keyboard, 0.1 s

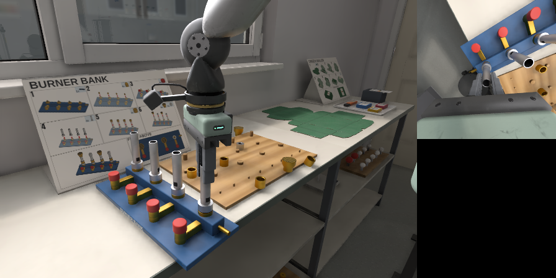R -4 227 413, 0 100 0, -37 0 93, 19. Base. Camera 358, 0 36 93, 100 -1 0

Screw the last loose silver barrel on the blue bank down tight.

> q12 z15
